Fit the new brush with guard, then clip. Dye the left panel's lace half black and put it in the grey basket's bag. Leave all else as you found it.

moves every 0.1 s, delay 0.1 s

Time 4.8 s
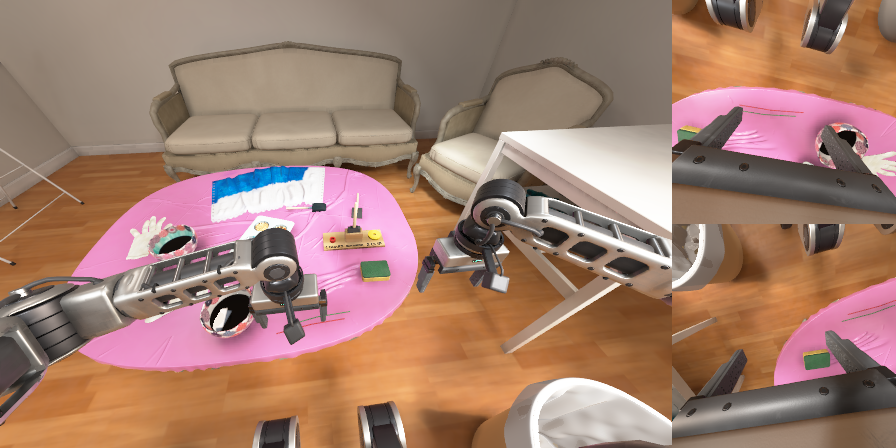C543 R558608315500600500401500489110e615558271 L477620303500600500401500489110e409571280 E493543

hold
E508500
E527499
E556499
E588498
E617497
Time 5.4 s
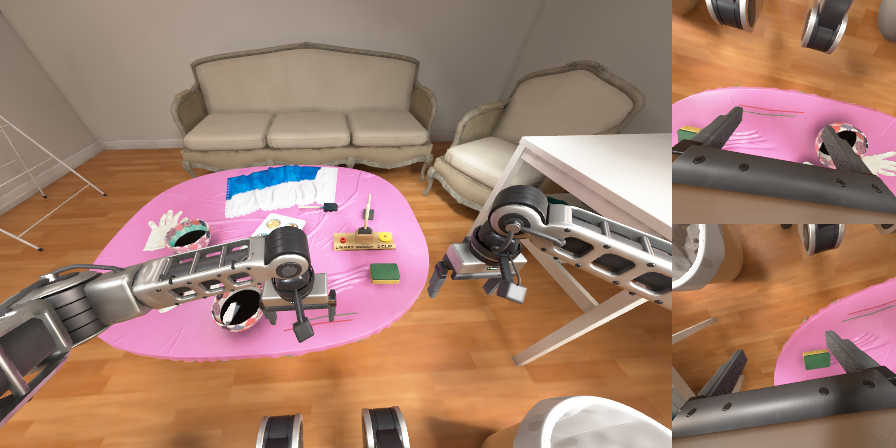C543 R566608309500600500400500498110e619558260 L484620304500600500400500498110e414571288 E499543

E640497
E654496
E659496
E654496
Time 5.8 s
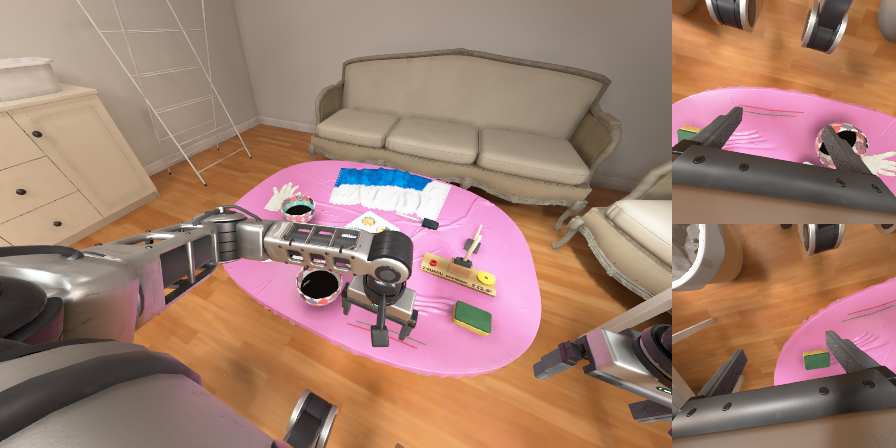C543 R594608270500600500410500543110e619558203 L519620303500600500410500543110e449572320 E525543

E640497
E618498
E589498
E556499
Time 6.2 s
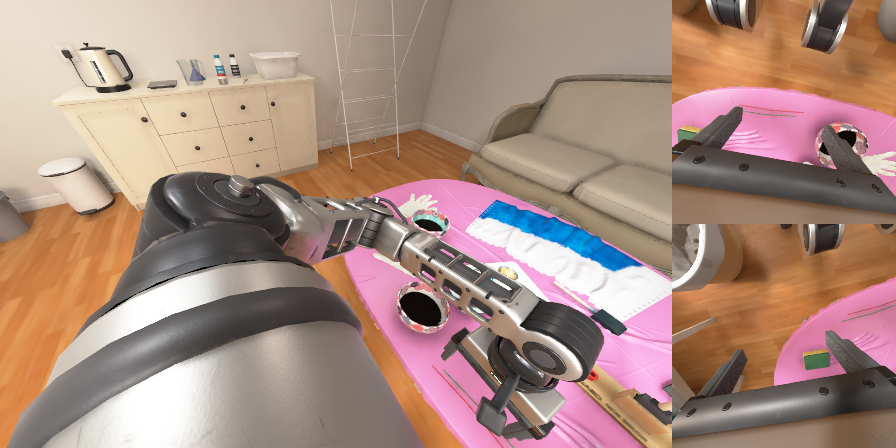C542 R597608198500600500460500592110e572558130 L561620272500600500460500592110e520572330 E566542

hold
hold
hold
hold
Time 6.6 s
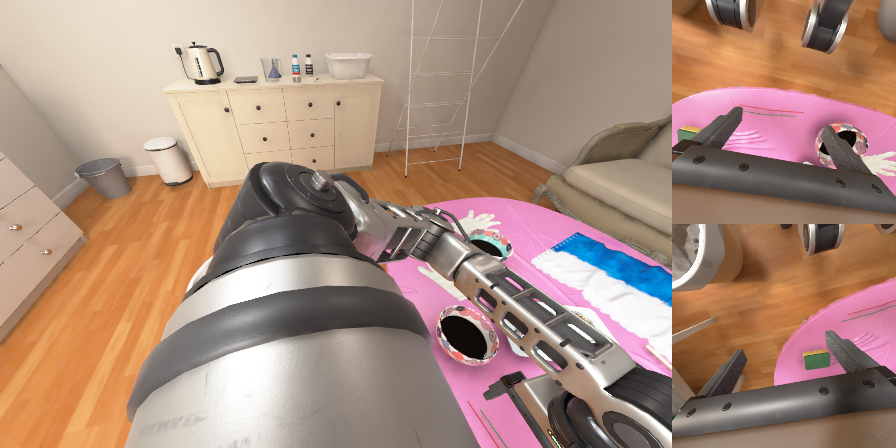C541 R589608179500600500478500598110e552558118 L568621259500600500478500598110e538572324 E577541

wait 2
E499500
E490500
E469500
E441500
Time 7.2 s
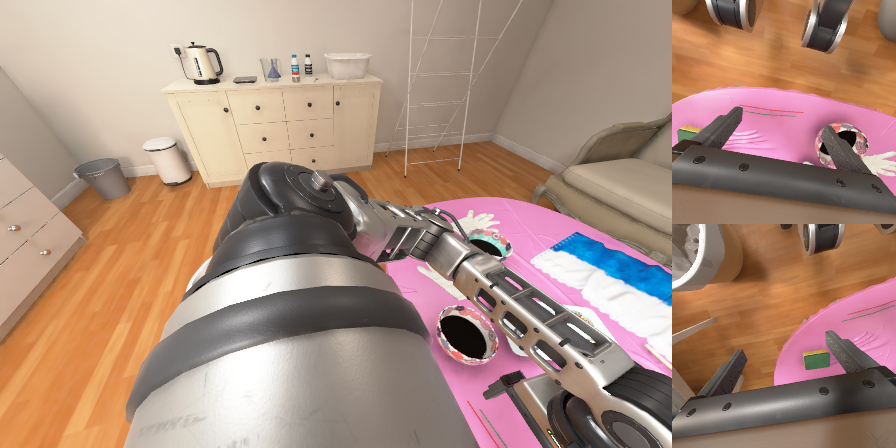C541 R590608181500600500477500597110e553558119 L567621260500600500477500597110e537572325 E576541

E410501
E383501
E360502
E344502
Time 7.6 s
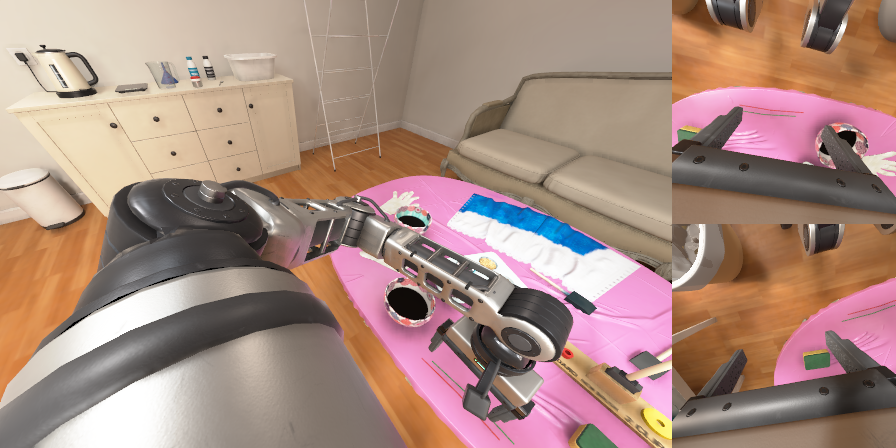C542 R602608219500600500442500581110e592558148 L551620284500600500442500581110e498572333 E554542

E335502
E335502
E342501
E357501
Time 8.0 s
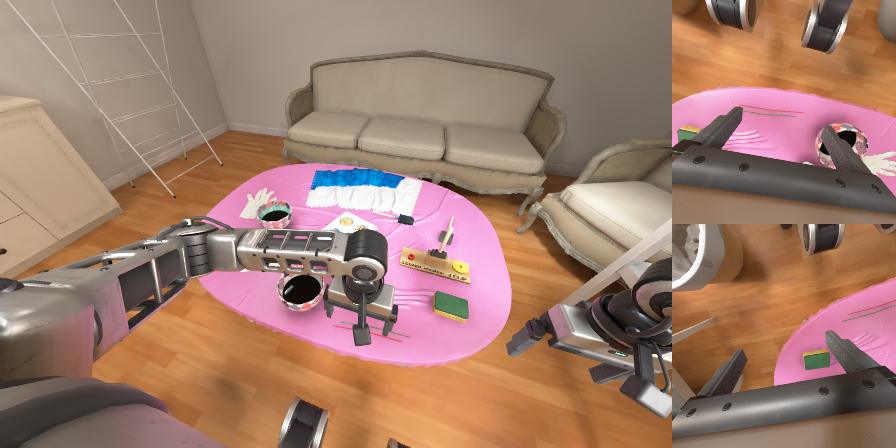C542 R584608289500600500403500524110e622558228 L503620305500600500403500524110e432572308 E514542

E379501
E406501
E438501
hold
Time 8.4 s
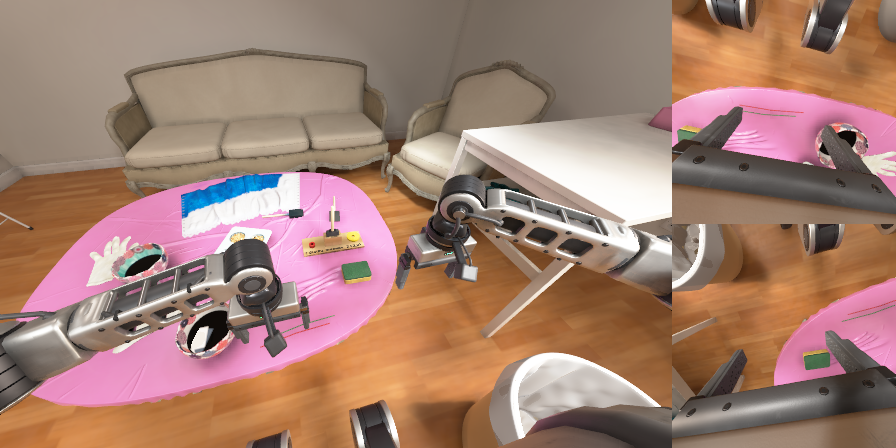C542 R548608322500600500403500477110e610558285 L468620299500600500403500477110e403572269 E486542

hold
hold
hold
hold
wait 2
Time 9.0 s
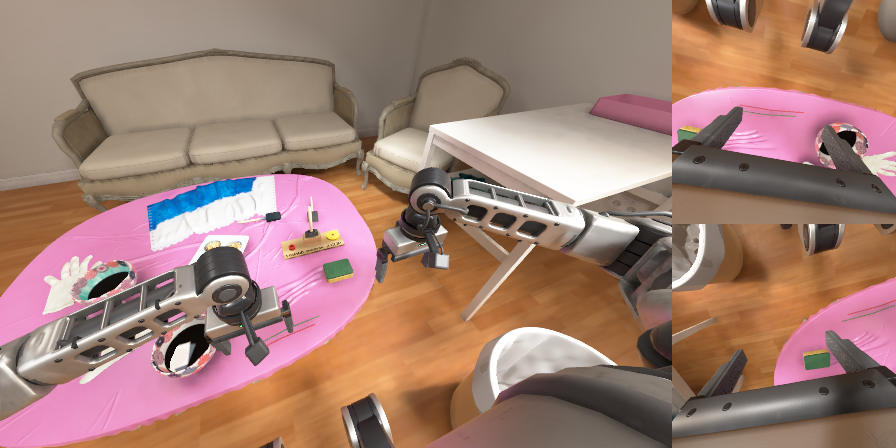C542 R537608327500600500406500466110e603558297 L461620296500600500406500466110e399572258 E480542

B501500505
B503500519
B505500536
R499500500 L499500500 B508500551
R499500500 B509501557
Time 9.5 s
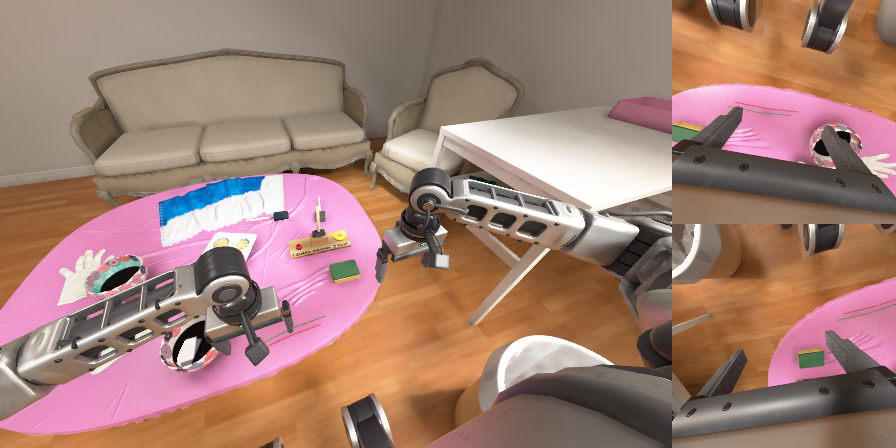C542 R537608327500600500406500466110e603558297 L461620296500600500406500466110e399572258 E480542

B508501554
B506500543
B504500526
hold
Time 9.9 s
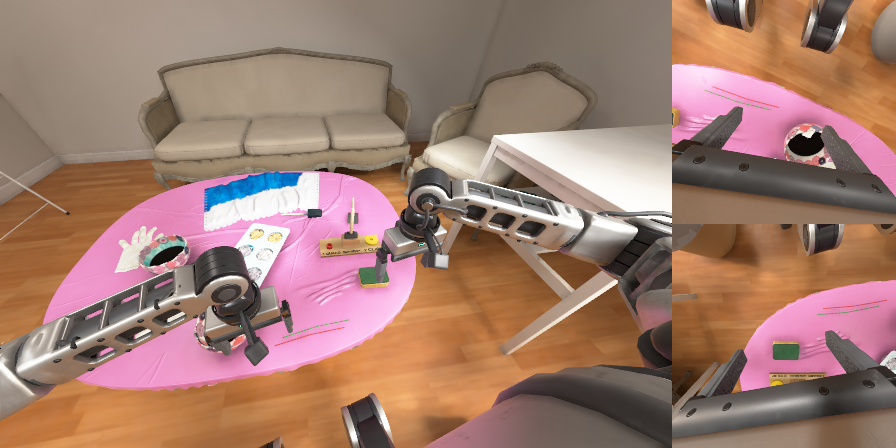C542 R537608327500600500406500466110e603558297 L461620296500600500406500466110e399572258 E480542

R501500500 L501500500
hold
hold
hold
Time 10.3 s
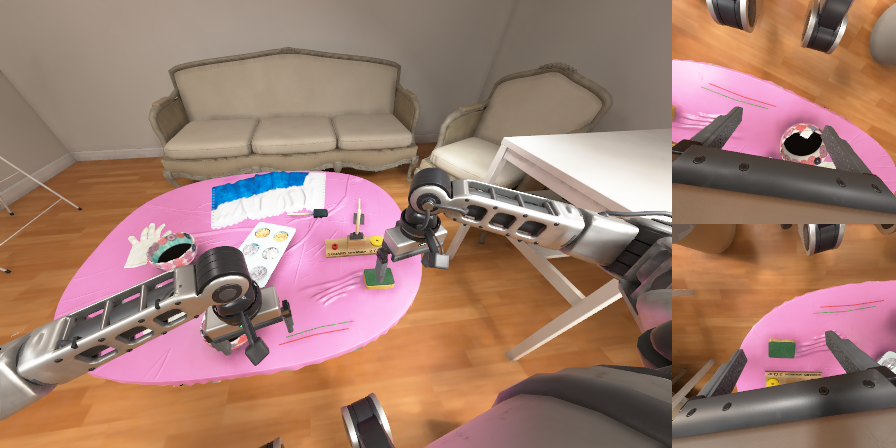C542 R537608327500600500406500466110e603558297 L461620296500600500406500466110e399572258 E480542

R520498495495513499460 L487487502497491497500
R539496490491526498460 L474475504494482494500
R545496490489531499460 L467470505493478493500
R541499493489531500484 L468470506493477494500
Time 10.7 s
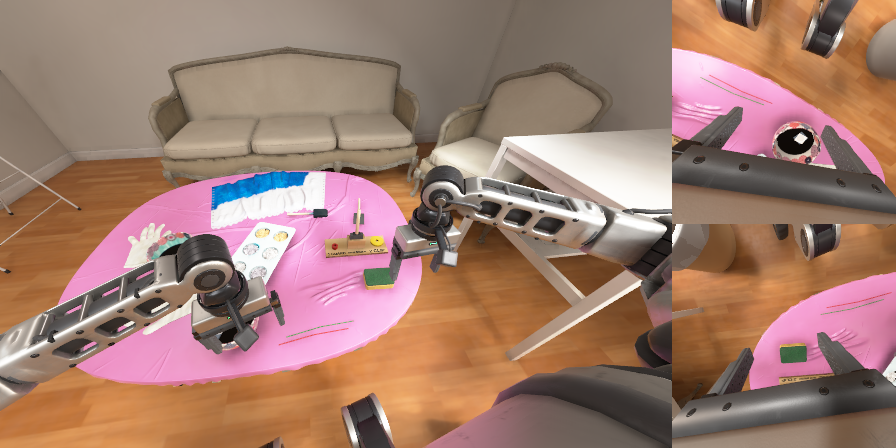C542 R545607325501600493401500484074e608553293 L455615296505600496411502454110e396570256 E480542

R535501496489531501500 L469470506493478494500
R530502499490531502500 L469470506493478494500
R525504504490531503500 L468470506493478493500e481476489
R521506509491531503500 L468470506493478493500e481474489
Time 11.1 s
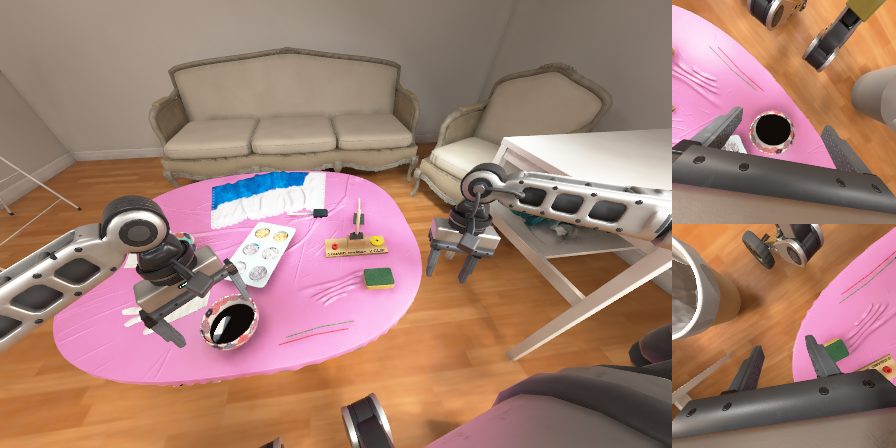C542 R561607323492597479405499531058e616541285 L442602299517598489432504427110e388564250 E480542

R516509515492531504500 L469470507493478494500
R511509521493532505500 L469470507494478493500
R507509528495532506500 L469470508496478492500
R504508533496532506500 L469471508498478491500
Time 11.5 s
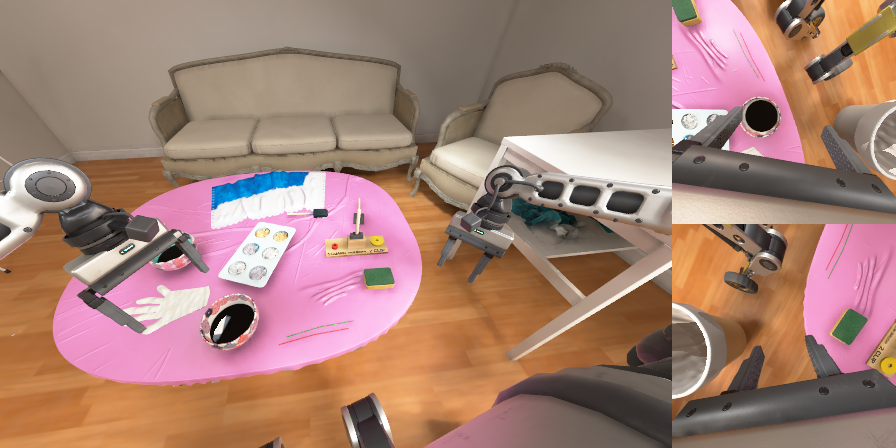C542 R568610329474593474430500571058e617539283 L428588302531594488460501409110e381555246 E480542

R502506538497532506500 L469470509500479491500
R500503543498532506500 L469469510501479491500
R498500547499532505500 L469470510501478491500
R497497548499532505500 L469470510500478491500
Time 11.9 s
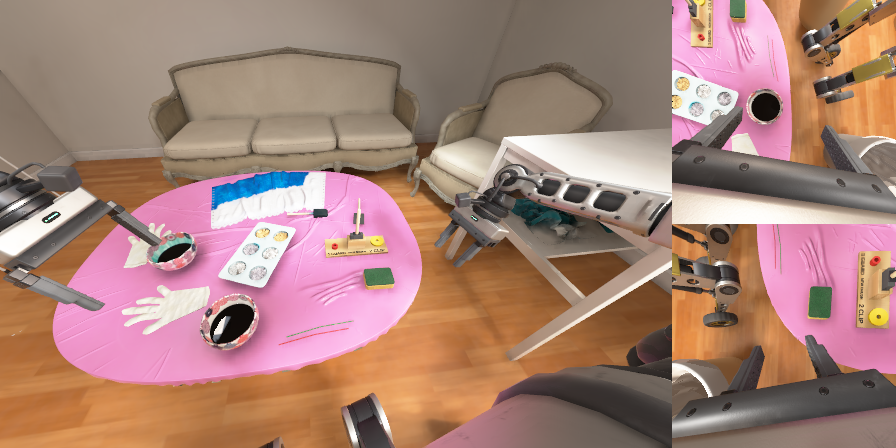C542 R569613343458589484465500594058e615545286 L416577305544590497487503401110e377551240 E480542

R497493548500532505500 L468469510500478490500
R497490547501532504500 L468469510500478490500
R494488545502532504500 L467470510501478491500
R492487542502533504500 L470472509501480492500
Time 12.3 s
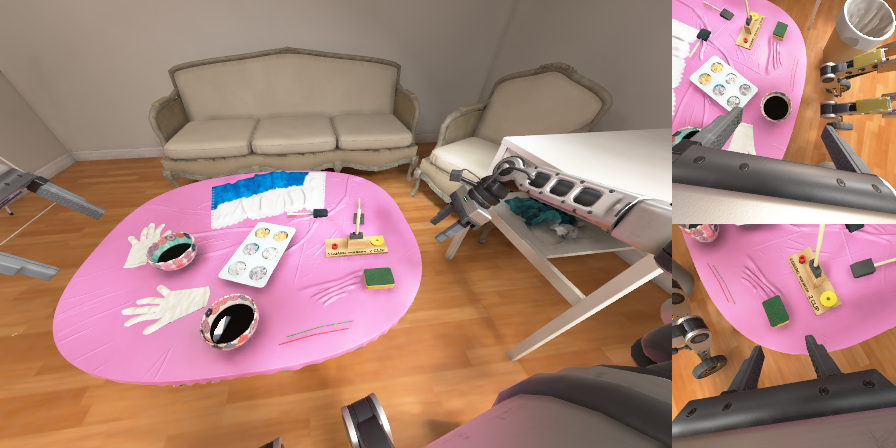C542 R568610366449585509519501598058e610551291 L401562310556581516525502403110e375546236 E480542

R491487538502533504500 L481482505500487495500
R488486535503533503500
R485487531503533503500 L500500501
R482488527503533503500
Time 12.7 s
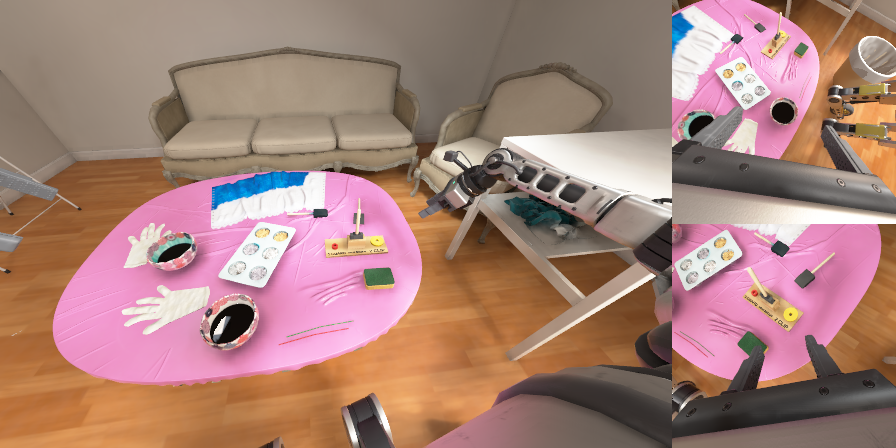C542 R564605383455582536563500578058e608552294 L392554313558577528544500410110e374544234 E480542

R478489524503533502500
R475490521503533502500
R472491517504533501500
R470492515504534501500
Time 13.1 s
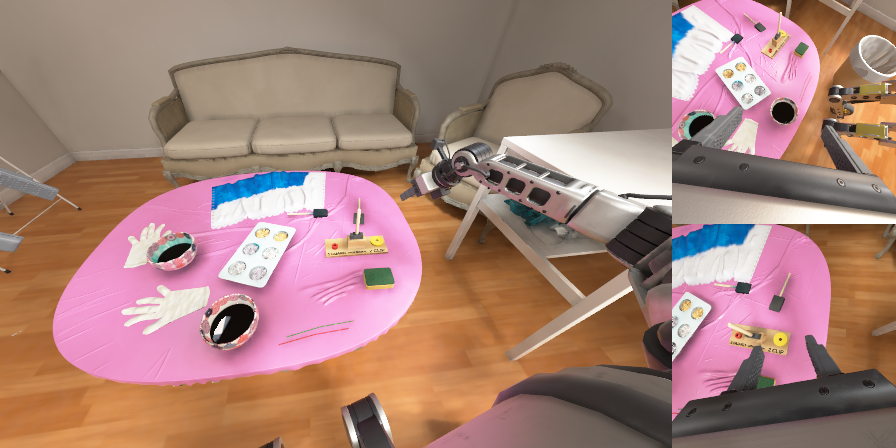C542 R555600393475579557592500540058e603554299 L392554313558577528544500410110e374544235 E480542

R467493512504534501500
R468494510504532500500
R480496505503520500500
hold
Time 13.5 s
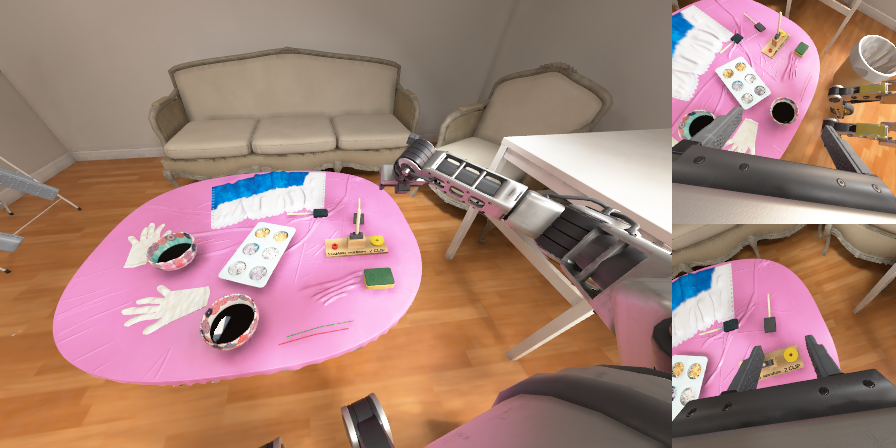C542 R541597399505575566600500493058e587562309 L392554313558577528544500410110e374544235 E480542

R502500500500501500500
hold
hold
R500501500500500500500
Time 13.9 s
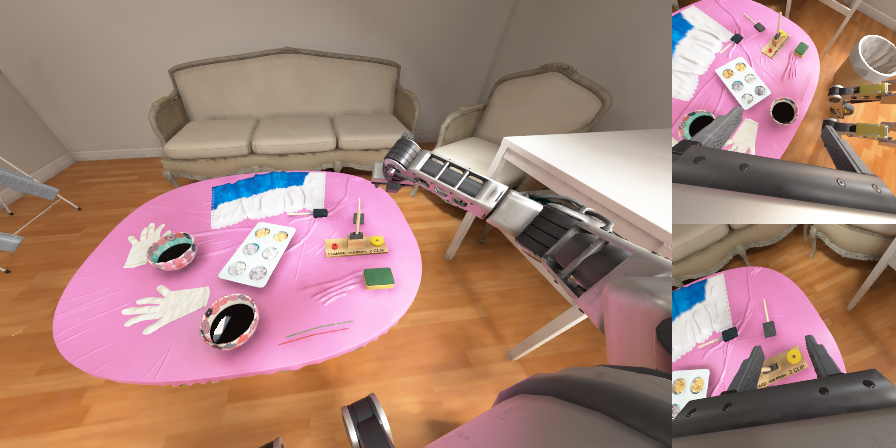C542 R540596399509574566599500486058e584563310 L392554313558577528543500410110e374544235 E480542

hold
hold
L500501500
R500502500 L500503500
R500507500e500505501 L500508500e499506499
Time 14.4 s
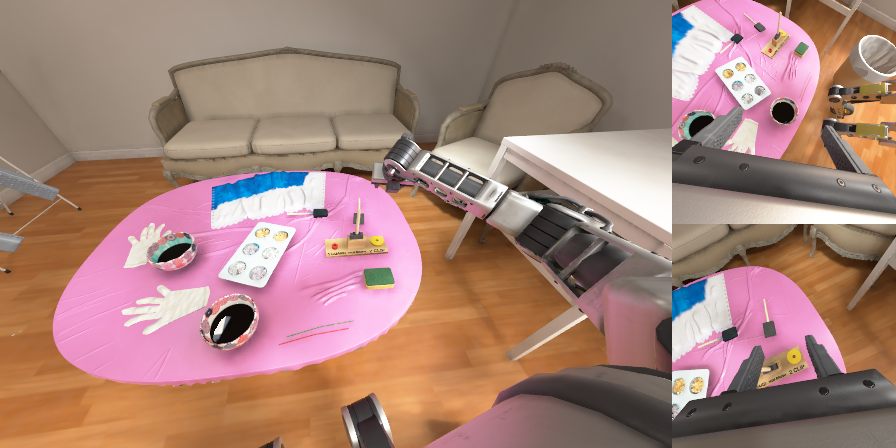C542 R540597399509574566599500486058e584563310 L392554313558577528544500410110e374544234 E480542

R500513500e500512501 L500513500e499512499
R500518500e500518500 L500518500e500518500
R500522500e500520500 L500521500e500520499
R500527500e500523499 L500526500e500523498
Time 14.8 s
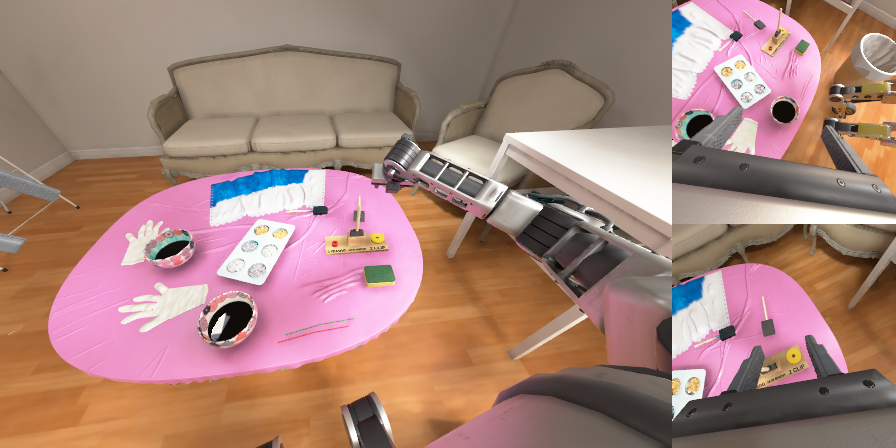C542 R540597399509574566599500486058e584563310 L392555313558577528544500410110e374544234 E480542

R500524501e500522500 L500524500e500523499
R500522500e500522500 L500522500e500522500
R500520500e500521500 L500521500e500521500
R500521500e500521500 L500521500e500521500
